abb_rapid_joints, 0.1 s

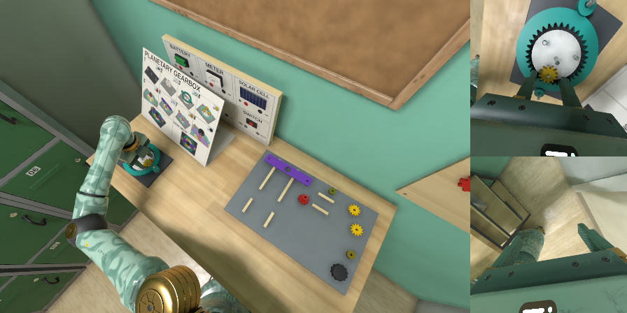R joints 107 66 -72 95 -144 145 153, 505 -403 187, 0 0 -100, 0 -100 0, 110. L joints 127 132 -91 86 122 -133 -49, 102 718 52, 0 -1 -100, 77 63 -1, 46. Torso joints 213. Camera 275 229 776, 18 41 -89, 88 -46 -4
T_ROB_R: MoveAbsJ [107.4,65.7,-71.6,95.5,-144.1,144.9,153.0], vmax, fine, tool0;
T_ROB_R: g_MoveTo 110.0;
T_ROB_L: MoveAbsJ [127.5,132.1,-91.3,86.4,122.1,-133.2,-49.3], vmax, fine, tool0;
T_ROB_L: g_MoveTo 45.7;
Set_torso [213.4];

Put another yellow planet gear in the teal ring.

T_ROB_R: MoveAbsJ [107.4,65.7,-71.6,95.4,-144.1,144.9,153.0], vmax, fine, tool0;
T_ROB_L: MoveAbsJ [120.5,130.9,-87.1,89.7,128.4,-133.8,-44.6], vmax, fine, tool0;
T_ROB_L: g_MoveTo 51.7;
